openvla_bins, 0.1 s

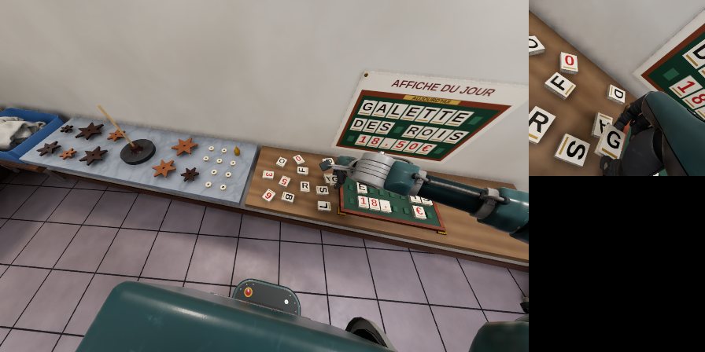R 254 12 627, 0 57 82, 17 -81 56, 23, tips 15 20 124, 15 73 125, 6 44 64, -9 41 57, -21 40 52. Base. Camera 1465, 0 -57 -82

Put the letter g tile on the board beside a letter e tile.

146 120 135 128 130 128 24 127 127 128 127 129 128 128 128 128 128 129 129 128 128 128 128 128 128
